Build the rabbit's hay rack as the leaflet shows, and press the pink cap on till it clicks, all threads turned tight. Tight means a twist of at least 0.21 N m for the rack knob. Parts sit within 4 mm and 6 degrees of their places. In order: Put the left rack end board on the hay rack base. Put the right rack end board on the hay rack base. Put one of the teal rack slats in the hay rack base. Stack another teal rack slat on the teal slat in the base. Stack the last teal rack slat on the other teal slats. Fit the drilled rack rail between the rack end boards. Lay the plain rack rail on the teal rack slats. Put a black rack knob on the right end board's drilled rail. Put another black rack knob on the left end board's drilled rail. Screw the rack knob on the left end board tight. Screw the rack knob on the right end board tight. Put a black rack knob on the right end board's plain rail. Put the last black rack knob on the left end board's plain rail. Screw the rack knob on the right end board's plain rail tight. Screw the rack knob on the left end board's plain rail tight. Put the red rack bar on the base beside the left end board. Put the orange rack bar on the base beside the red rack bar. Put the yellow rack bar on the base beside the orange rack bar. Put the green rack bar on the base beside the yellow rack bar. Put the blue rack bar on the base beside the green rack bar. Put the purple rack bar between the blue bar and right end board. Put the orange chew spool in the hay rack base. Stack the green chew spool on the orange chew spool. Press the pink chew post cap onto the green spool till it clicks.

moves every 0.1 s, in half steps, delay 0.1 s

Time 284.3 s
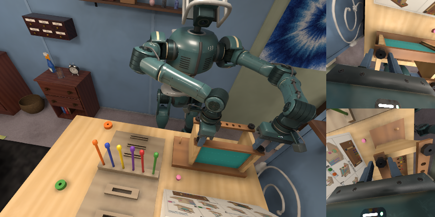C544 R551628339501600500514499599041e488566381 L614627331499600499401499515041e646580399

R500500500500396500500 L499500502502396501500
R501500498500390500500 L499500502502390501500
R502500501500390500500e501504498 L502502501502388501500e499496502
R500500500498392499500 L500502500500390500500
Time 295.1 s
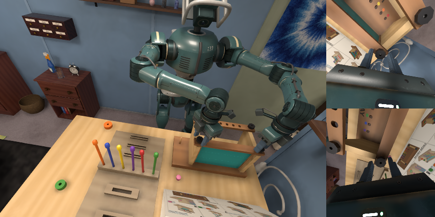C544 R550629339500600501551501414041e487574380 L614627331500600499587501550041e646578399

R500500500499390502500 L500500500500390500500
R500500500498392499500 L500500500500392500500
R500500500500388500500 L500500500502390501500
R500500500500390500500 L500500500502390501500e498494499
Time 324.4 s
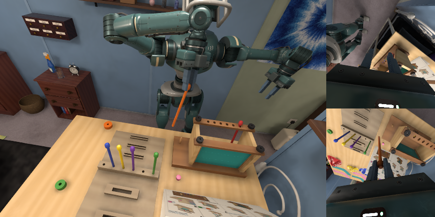C544 R530580359497595469587518546017e463546398 L642610400480598495522500403039e688582463

R601486523497472498500e568482482
R604488523497472498500e571484484
R606490524494474498500e573486488
R604494526494474498500e573490491
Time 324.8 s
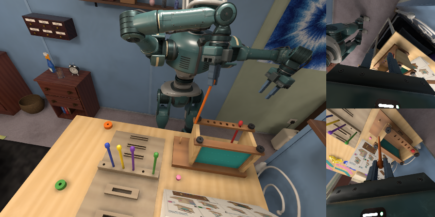C544 R556576365506594467573518565017e479542394 L642610400480598495522500403039e688581463

R604498526495474496500e576492494
R603502527495476496500
R603506530494476498500
R598512531494478498500
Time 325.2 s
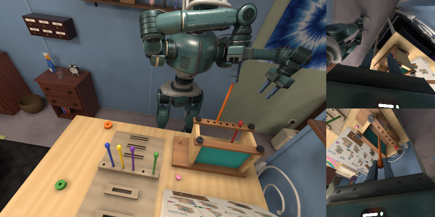C544 R579576371514593465560520577017e496540393 L642610400480598495522500403039e688581463

R589516529496482499500
R568514523496486499500
R543510516498492499500
R523506510498496499500
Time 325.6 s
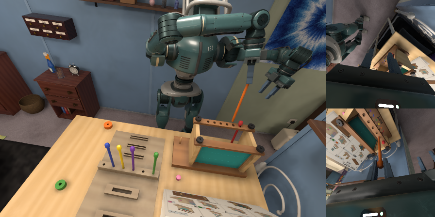C544 R597579377519592464550522584017e512541394 L642610400480598495522500403039e688581463

hold
hold
hold
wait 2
R501508493500498503500
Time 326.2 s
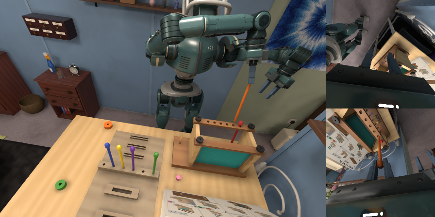C544 R599580378519591464549523584017e514541394 L642610400480598495522500403039e688581463

R501514488
R501518488
R499518492
R499518494
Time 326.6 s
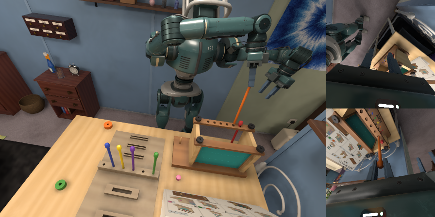C544 R599582376519592464548523585017e514543393 L642610400480598495522500403039e688581463

R500516497
hold
hold
R500500500
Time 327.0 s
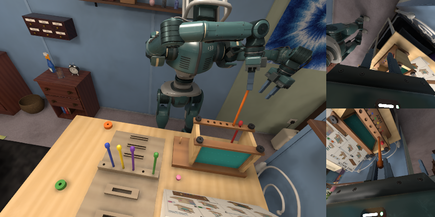C544 R599585375519592464548523585017e514544392 L642610400480598495522500403039e688581463

hold
R500502500
R500512497
R498524493
R499544489502500501500
R498562483
